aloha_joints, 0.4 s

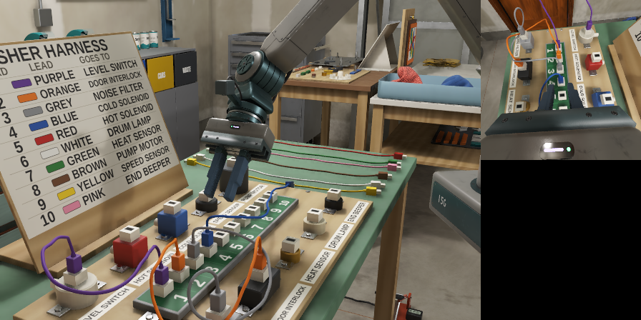R joints -3 33 -9 106 71 43 63, 634 91 116, 35 56 -75, 85 -53 0, 26. Torso joints 524. Base. Camera 672 871 417, -9 -95 -30, -100 9 0
[-0.055, 0.579, -0.158, 1.853, 1.236, 0.753, 1.095, 0.23, 0.524, 0.000, 0.000, 0.000]

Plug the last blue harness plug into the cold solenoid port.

[-0.129, 0.430, -0.311, 1.815, 0.863, 0.878, 1.394, 0.23, 0.524, 0.000, 0.000, 0.000]
